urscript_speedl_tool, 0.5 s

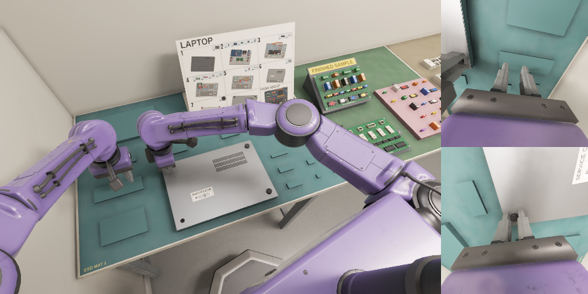R -152 675 354, 0 100 1, 33 1 -94, 18. L -271 639 296, 0 100 0, -95 0 -32, 26. Base. Camera 712, 2 84 54, 100 -2 0

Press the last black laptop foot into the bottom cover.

speedl(in_tool([-0.001, -0.001, -0.021, 0.00, 0.00, 0.00]), a=5) # right
rq_move(183) # right
speedl(in_tool([0.000, 0.000, 0.000, 0.00, 0.00, 0.00]), a=5) # left
rq_move(183) # left
set_base([0.000, 0.000, 0.000])
